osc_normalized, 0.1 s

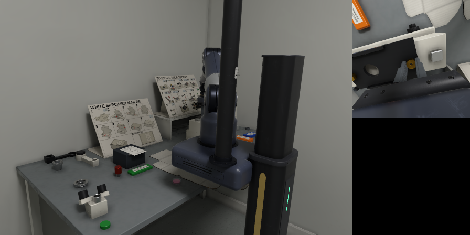R 476 -481 926, 0 0 -100, -3 100 0, 23. Base. Camera -445 800 1265, 66 -72 -22, -74 -68 2

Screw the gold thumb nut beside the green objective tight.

[0.000, 0.000, 0.000, -0.002, 0.000, -0.310, 0.68, 0.000, 0.000, 0.000]
